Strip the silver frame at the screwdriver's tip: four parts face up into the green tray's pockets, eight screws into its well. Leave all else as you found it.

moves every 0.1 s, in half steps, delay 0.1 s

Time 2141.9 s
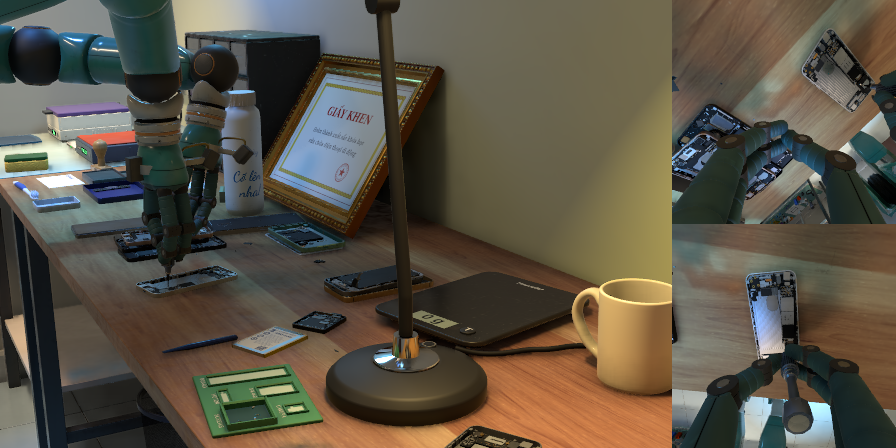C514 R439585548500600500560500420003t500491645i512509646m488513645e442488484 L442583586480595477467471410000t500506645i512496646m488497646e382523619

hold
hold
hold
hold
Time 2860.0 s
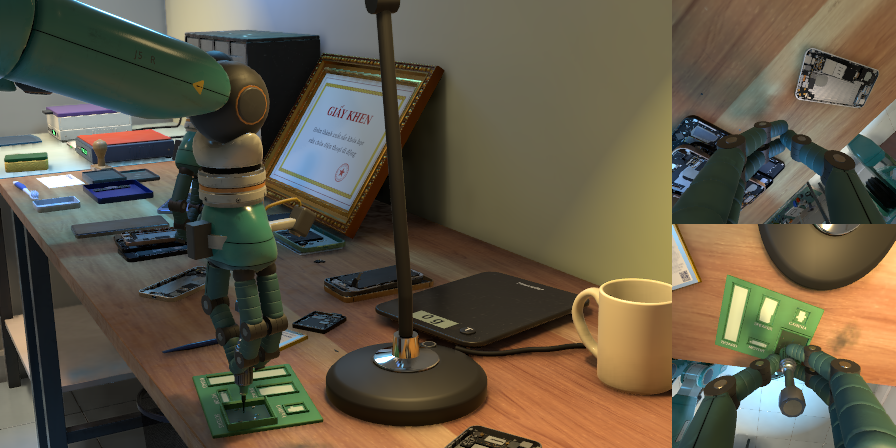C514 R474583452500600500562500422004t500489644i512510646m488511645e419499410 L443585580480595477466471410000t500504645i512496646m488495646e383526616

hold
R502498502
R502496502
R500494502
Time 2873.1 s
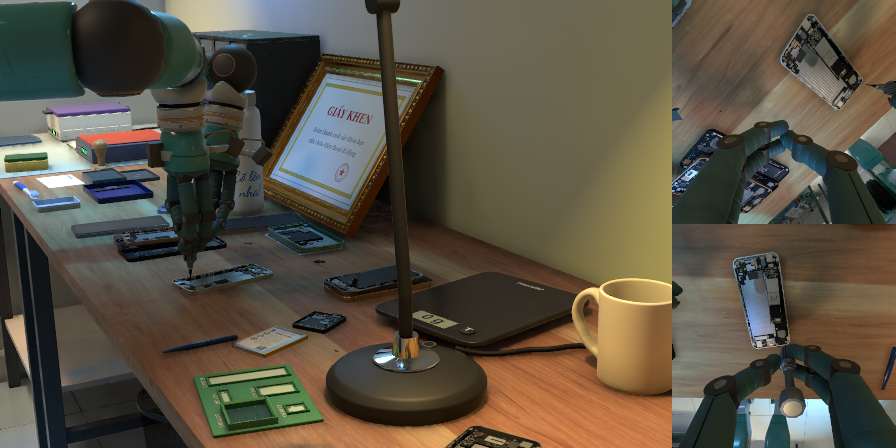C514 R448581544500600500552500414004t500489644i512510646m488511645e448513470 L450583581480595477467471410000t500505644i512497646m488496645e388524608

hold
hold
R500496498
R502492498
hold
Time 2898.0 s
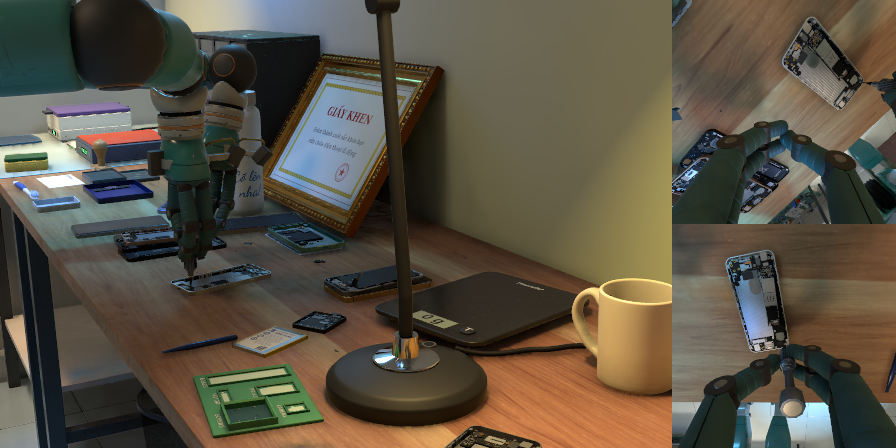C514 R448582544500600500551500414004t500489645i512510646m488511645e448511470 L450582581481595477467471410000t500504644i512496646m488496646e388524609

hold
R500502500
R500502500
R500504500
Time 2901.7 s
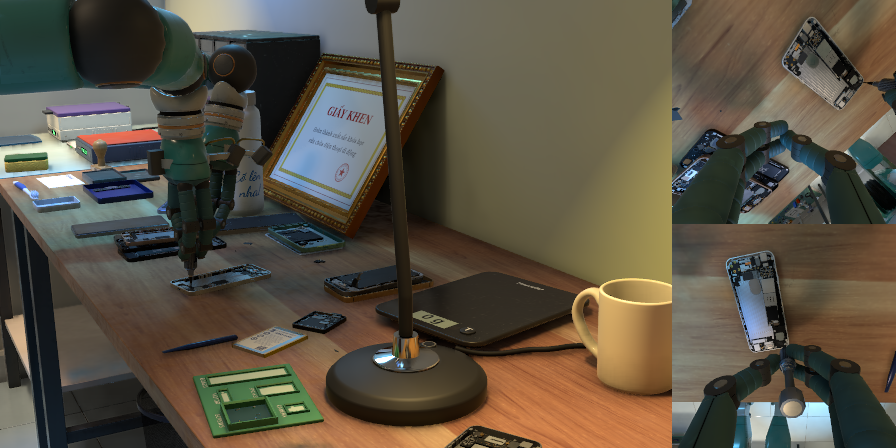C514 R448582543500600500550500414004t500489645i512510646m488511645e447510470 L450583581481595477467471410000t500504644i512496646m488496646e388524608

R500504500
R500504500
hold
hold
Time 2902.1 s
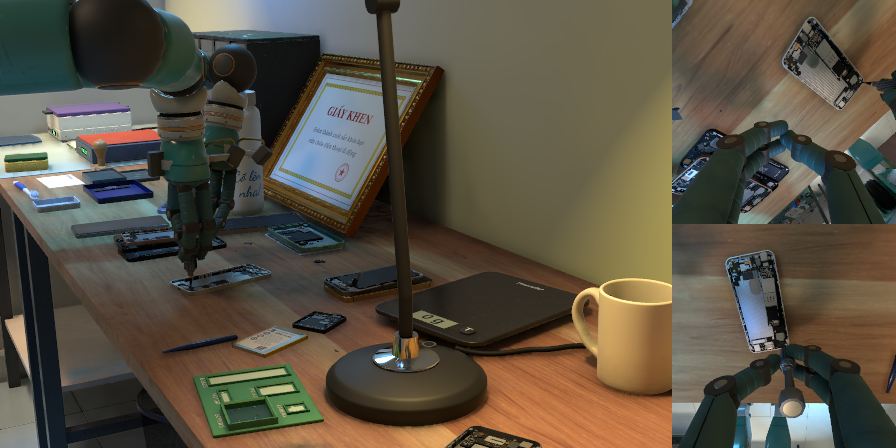C514 R448583543500600500551500414004t500489645i512510646m488511645e447511470 L450583581481595477467471410000t500504644i512496646m488496646e388524608

hold
hold
hold
hold
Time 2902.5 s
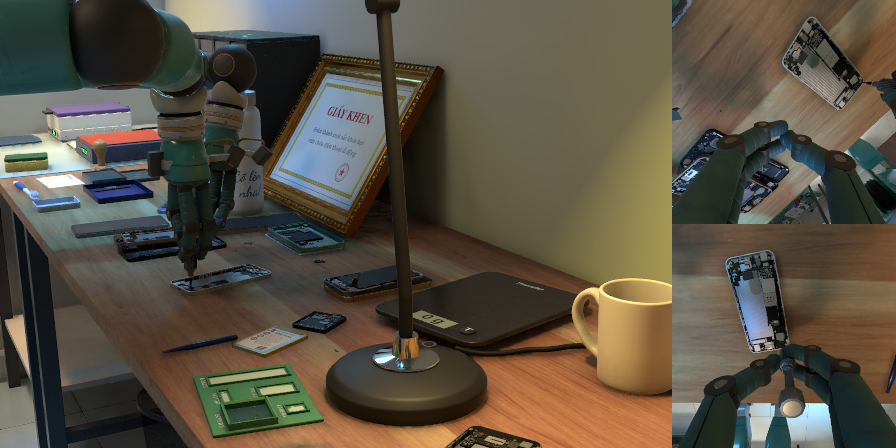C514 R448583543500600500551500414004t500489645i512510646m488511645e447511470 L450583581481595477467471410000t500504644i512496646m488496646e388524608

hold
hold
hold
R500506500500470500500
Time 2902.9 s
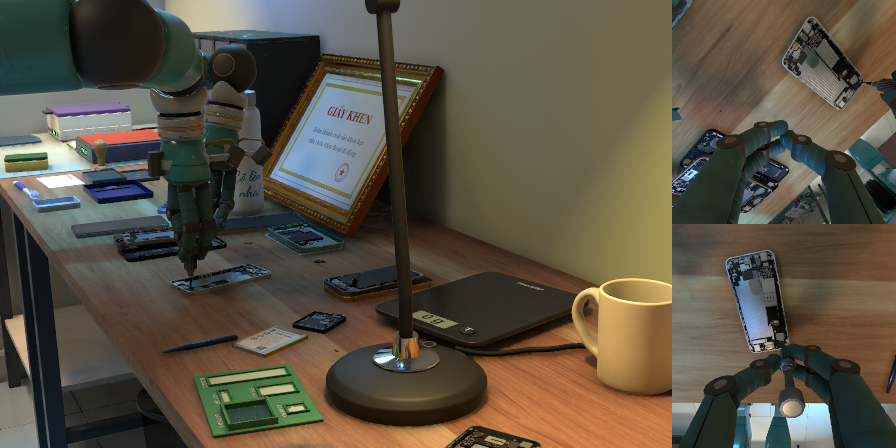C514 R448583543500600500551500414004t500489645i512510646m488511645e447511470 L450583581481595477467471410000t500504644i512496646m488496646e388524608

R498506500500438500500
R498504498500416500500
R498504498500404500500
R498506498500396500500e500496502
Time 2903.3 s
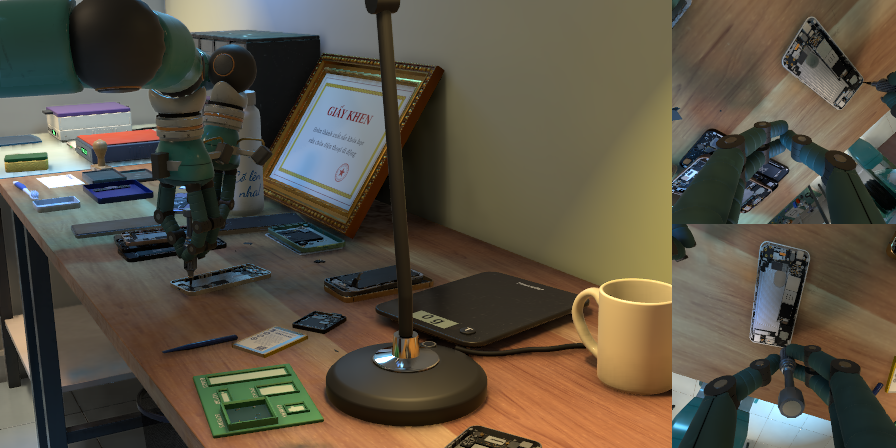C514 R448583543500600500589500454004t500489645i512510646m488511645e448512470 L450583581481595477467471410000t500504644i512496646m488496646e388524608

R498506498500394500500
R499504496498396500500
R499506496498396500500
R500506498500394500500
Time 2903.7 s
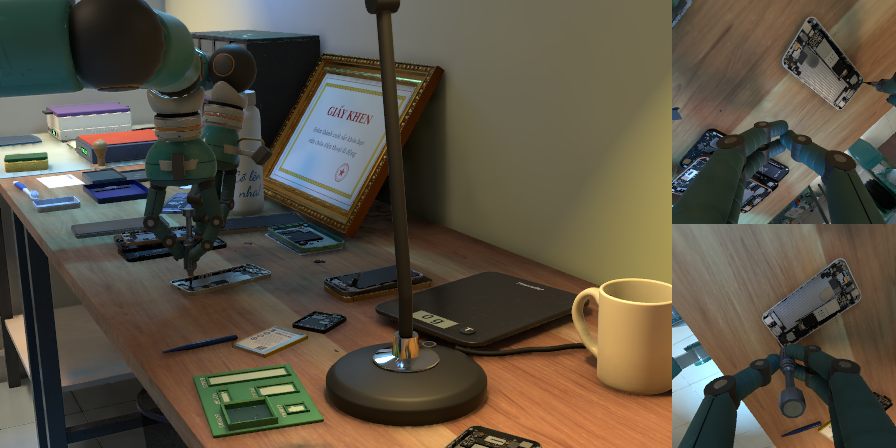C514 R447583543500600500596500528004t500489645i512510646m488511645e448511470 L450583581481595477467471410000t500504644i512496646m488496646e388524609

R500506498500402500500e500500498
R500506498500438500500
hold
R500506500498494502500
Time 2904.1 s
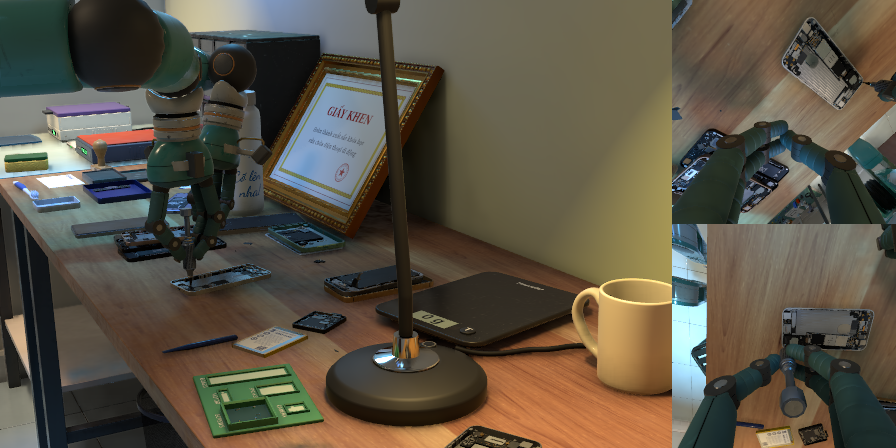C514 R447583543500600500574500568004t500489645i512510646m488511645e448511469 L450583581481595477467471410000t500504644i512496646m488496646e388524608

hold
R500506500500500500500
hold
hold
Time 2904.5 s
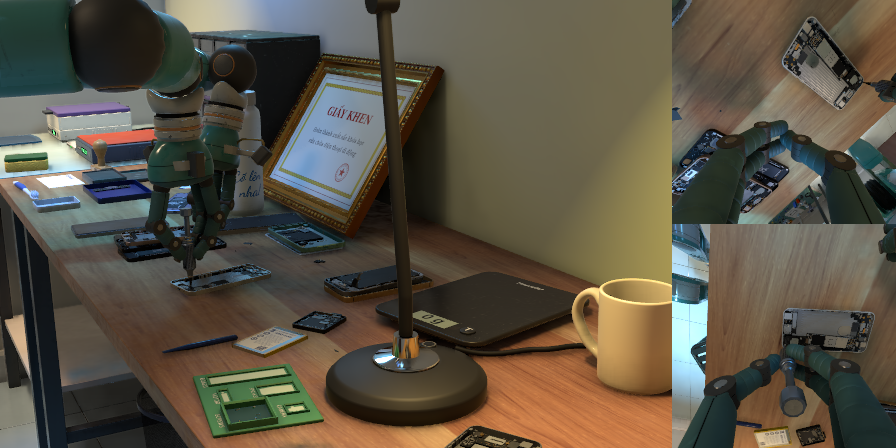C514 R447583543500600500573500568004t500489645i512510646m488511645e448511470 L450583581481595477467471410000t500504644i512496646m488496646e388524608

hold
hold
hold
hold
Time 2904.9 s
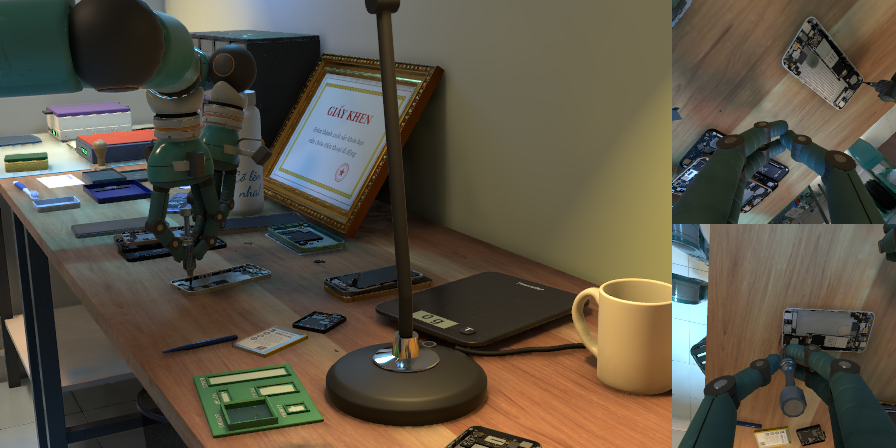C514 R447583543500600500573500568004t500489645i512510646m488511645e448511469 L450583581481595477467471410000t500504644i512496646m488496646e388524608

hold
hold
hold
hold
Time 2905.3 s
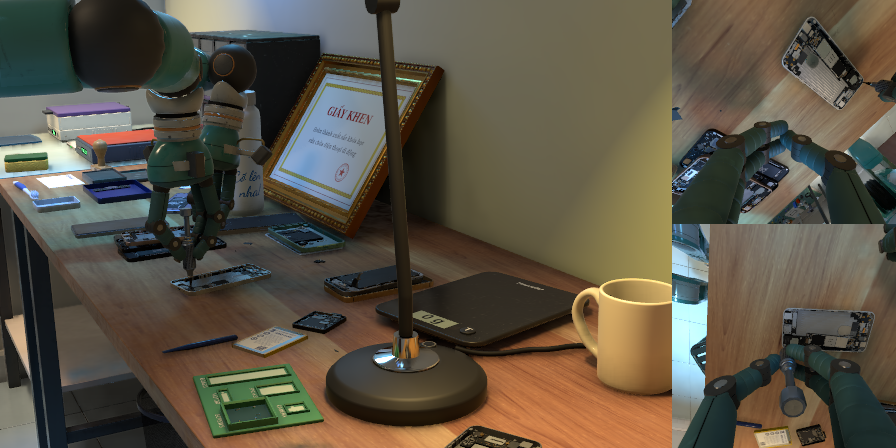C514 R447583543500600500573500568004t500489645i512510646m488511645e448511469 L450583581481595477467471410000t500504644i512496646m488496646e388524608

hold
hold
R502506498500470500500
R502504498500438500500
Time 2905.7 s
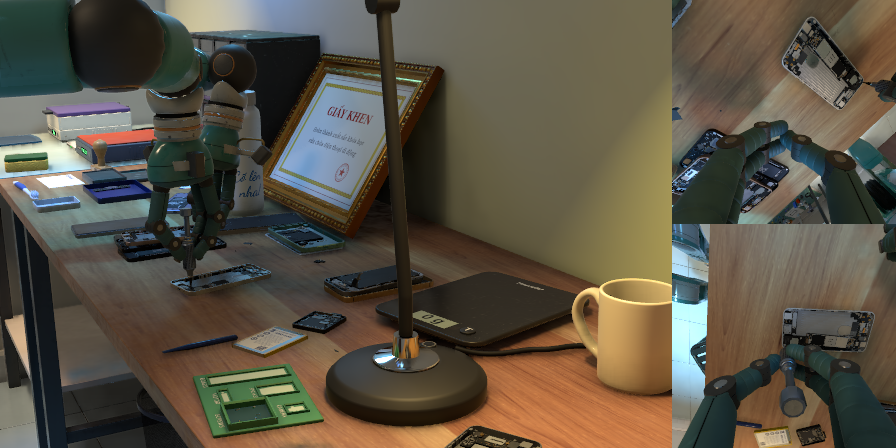C514 R447583543500600500572500570004t500489645i512510646m488511645e448511469 L450583581481595477467471410000t500504644i512496646m488496646e388524608

R501504496498414500500
R502504498498402500500e500500500
R502504498500396500500
R502504498500396500500
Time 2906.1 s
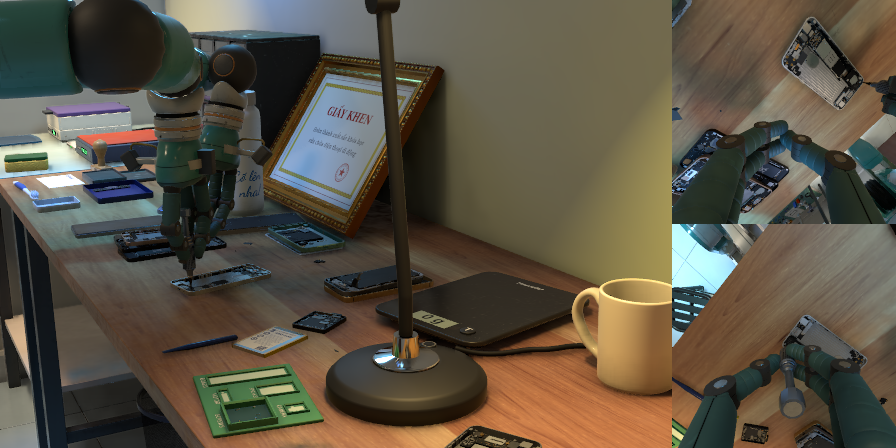C514 R448583542500600500506500600004t500489645i512510646m488511645e448512469 L450583581481595477467471410000t500504644i512496646m488496646e388524608

R502504498498394500500
R502504498498394500500e500498502
R502504500500394502500
R502504500500402502500
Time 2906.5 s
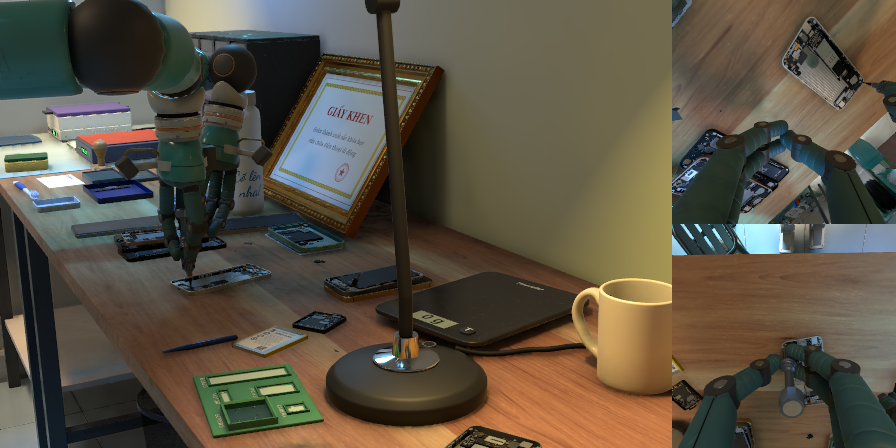C514 R448583542500600500435500576004t500489645i512510646m488511645e448512468 L450583581481595477467471410000t500504644i512496646m488496646e388524609

R502504500500438500500
R502504500500476500500
hold
hold
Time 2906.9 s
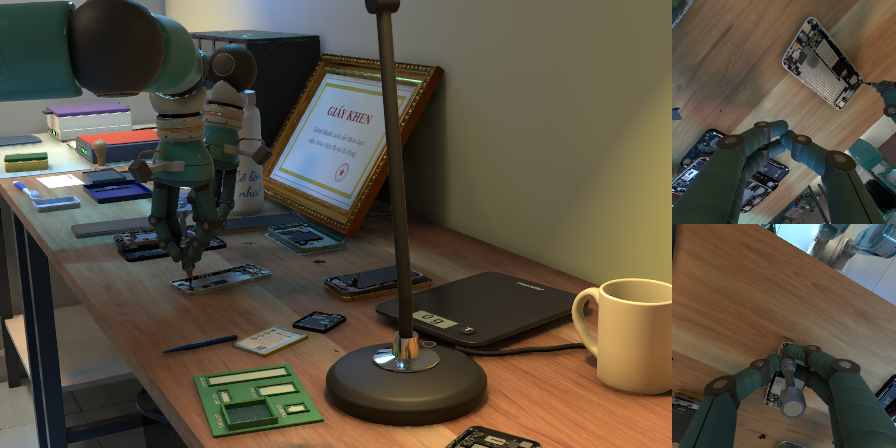C514 R448583542500600500417500556004t500489645i512510646m488511645e448512468 L450583581481595477467471410000t500504644i512496646m488496646e388524609

hold
R500504500498470500500
R500504500498438500500e500496500
R502504500500416500500
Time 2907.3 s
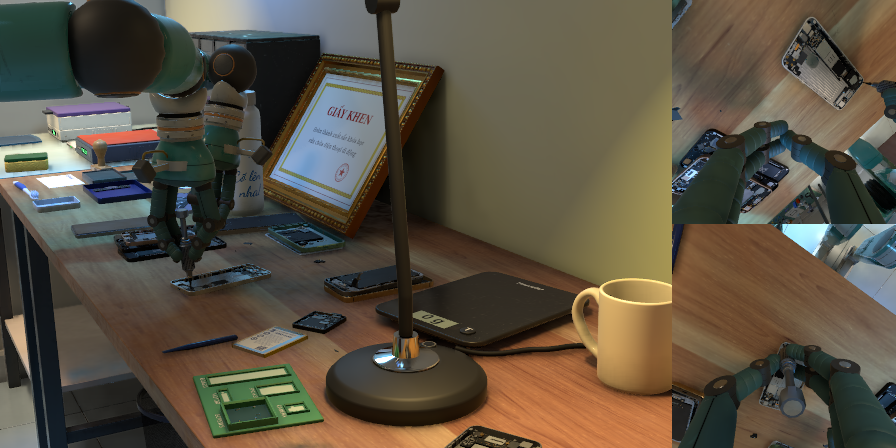C514 R448583542500600500410500543004t500489645i512510646m488511645e448512469 L450583581481595477467471410000t500504644i512496646m488496646e388524609

R502504500500404500500
R502504502500396500500
R502504502500396500500e500500502
R502504502500396500500
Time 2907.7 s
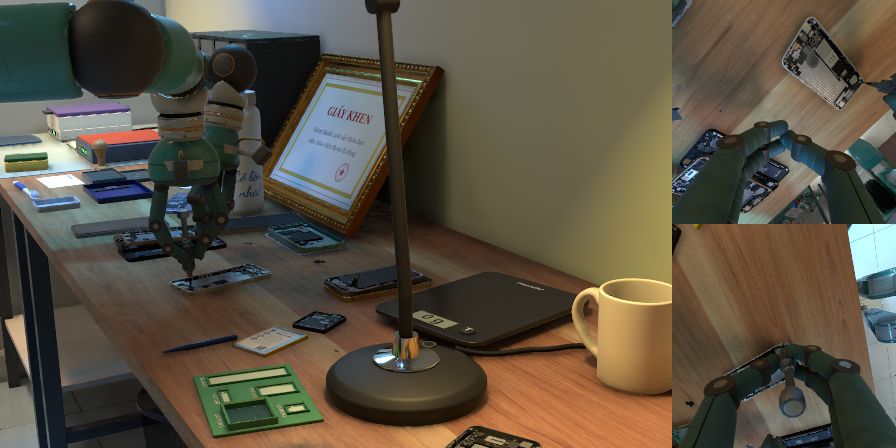C514 R449583542500600500406500466004t500489645i512510646m488511645e448512469 L450583581481595477467471410000t500504644i512496646m488496646e388524609

R500504502500396500500
R500504502498396500500e499500506
R500504502498402500500
R500504502500436500500
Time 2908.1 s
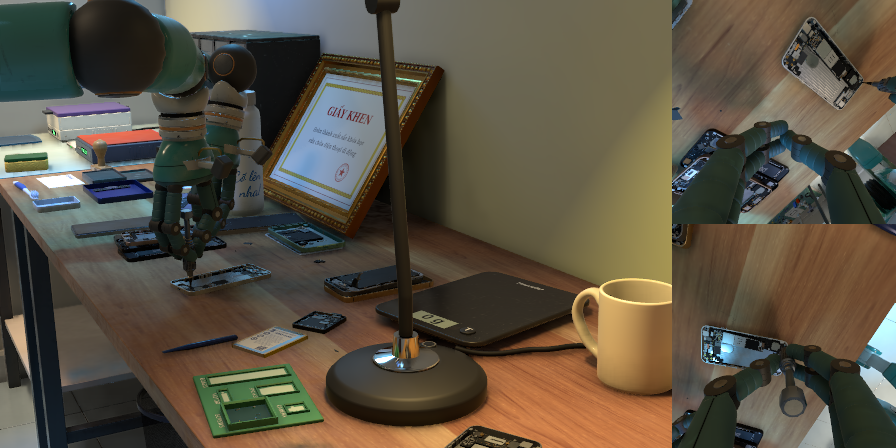C514 R449583543500600500454499411004t500489645i512510646m488511645e448512470 L450582581481595477467471410000t500504644i512496646m488496646e388524608

hold
R500504498500496500500
hold
hold
